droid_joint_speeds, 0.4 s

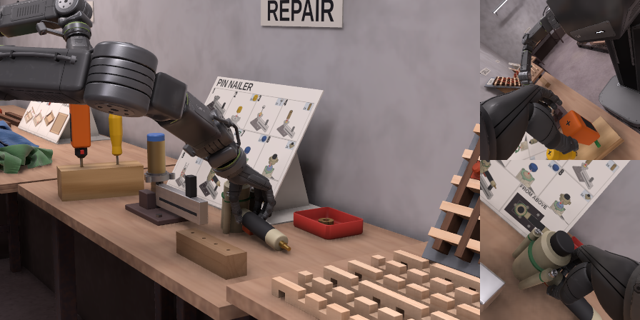R joints 95 65 -118 103 54 -37 59, 556 -310 39, 3 7 -100, 100 3 3, 24, tips 14 20 104, 18 57 106, 3 57 105, -11 56 102, -23 53 92. L joints 107 61 -92 110 132 -78 -55, 409 176 254, 0 0 -100, 24 97 0, 63, tips 12 -2 105, 18 -77 106, 4 -77 105, -11 -77 102, -23 -76 91. Torso joints 647. Base. Camera -239 -1509 422, 53 82 -19, 84 -54 0

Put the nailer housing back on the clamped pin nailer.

[0.10, 0.04, 0.03, 0.06, 0.11, -0.09, -0.09, 0.89, -0.005, -0.012, 0.006, 0.001, 0.007, 0.002, 0.000, 0.000, 0.000, 0.000, 0.000, 0.000, 0.000, 0.000, 0.000, 0.00, 0.01, 0.00, 0.01, 0.00, 0.00, 0.00, 0.22, 0.000, 0.000, 0.000, 0.000, 0.000, 0.000, 0.000, 0.000, 0.000, 0.000, 0.000, 0.000, 0.000, 0.000, 0.000, 0.000, 0.000, 0.000, 0.000]
